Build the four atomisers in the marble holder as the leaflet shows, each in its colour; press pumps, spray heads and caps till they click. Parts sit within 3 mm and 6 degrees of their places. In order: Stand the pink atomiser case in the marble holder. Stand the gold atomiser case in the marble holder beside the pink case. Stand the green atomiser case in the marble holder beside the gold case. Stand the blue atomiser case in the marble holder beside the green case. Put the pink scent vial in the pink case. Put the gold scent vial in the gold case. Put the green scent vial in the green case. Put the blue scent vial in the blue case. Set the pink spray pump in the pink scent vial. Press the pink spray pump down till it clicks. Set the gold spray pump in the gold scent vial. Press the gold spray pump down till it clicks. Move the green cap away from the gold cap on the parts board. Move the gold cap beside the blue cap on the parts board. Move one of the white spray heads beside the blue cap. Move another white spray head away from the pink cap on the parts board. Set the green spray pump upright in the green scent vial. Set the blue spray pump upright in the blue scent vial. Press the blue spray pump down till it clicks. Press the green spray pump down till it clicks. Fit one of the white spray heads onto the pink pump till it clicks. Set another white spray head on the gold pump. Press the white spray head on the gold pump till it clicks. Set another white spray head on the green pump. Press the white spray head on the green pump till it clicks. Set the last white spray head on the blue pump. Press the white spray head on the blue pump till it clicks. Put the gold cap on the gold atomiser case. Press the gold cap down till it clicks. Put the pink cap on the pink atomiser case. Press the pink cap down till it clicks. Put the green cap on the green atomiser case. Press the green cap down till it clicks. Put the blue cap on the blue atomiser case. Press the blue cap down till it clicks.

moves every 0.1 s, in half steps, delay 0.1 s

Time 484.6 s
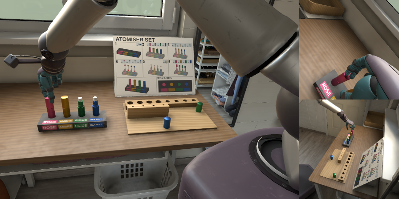C528 R420587404498600503441496580034t515522624i523571625m506571625r490540565l478540559e498484340

R506526496
R509532495
R509532495m500501501
hold
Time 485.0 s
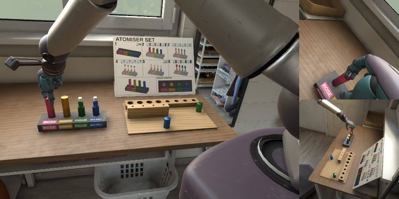C528 R420588404496600505441494580033t515522624i523570625m506570624r490540566l478540559e497485339

R509530495i501502501m500502502
hold
Rm500503502
R509526495t500498500i501505501m500505502
R509508495496500494500i501505502m500506503
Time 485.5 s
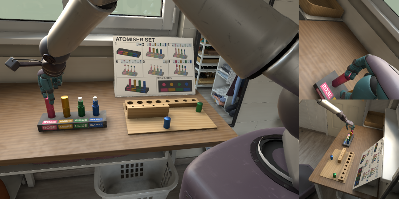C528 R420588404496600505441493580033t515522624i523570625m506570624r490540566l478540559e496485338

R514488497i501505502
R543472508497504497500i501504501m500505502
R576460520496506498500m500503501
R606460527498508499500i500499499m500499499
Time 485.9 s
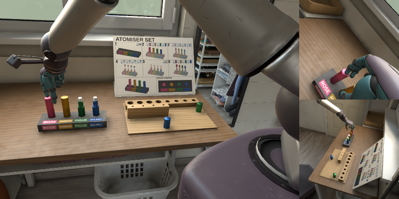C528 R426584405498600504442496581040t515521624i524575626m506576627r490540566l478540559e501480338

R622474531500510500500i499498499m500497498
R625488533500510500500
R626494535500512500500i500499500
R626496535500512500500i500499500m500499500
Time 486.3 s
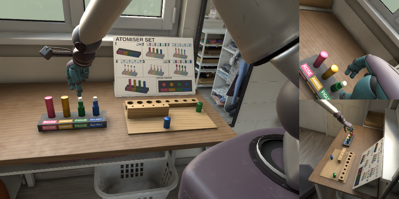C528 R448581411498600504447496585038t515520624i524573625m506573625r490540566l478540559e509470339

R627498534500512500500
R627500534500512500500
R627502534498512499500
R627504534500514500500
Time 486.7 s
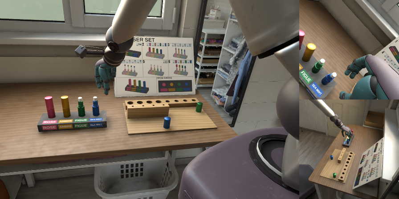C528 R470581418498600504454496589037t515520624i524573625m506573625r490540566l478540559e518465342

R627506534500514500500
R625506533500514500500
R625506533500512500500
R625508535500512500500
